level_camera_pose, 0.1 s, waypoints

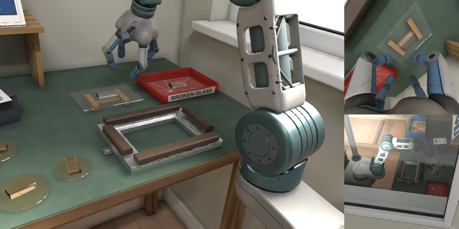R -100 294 831, -24 93 27, -49 -36 79, 69, tips 0 -44 158, 44 0 158, 0 44 157, -44 0 158. Camera 1203, 4 47 88, 100 -8 0
R475573458476593527451464579069t500500500i500500500m500500500r500500500

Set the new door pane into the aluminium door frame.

R464578450476595521450469581069t500499499i501500500m500500499r500500499
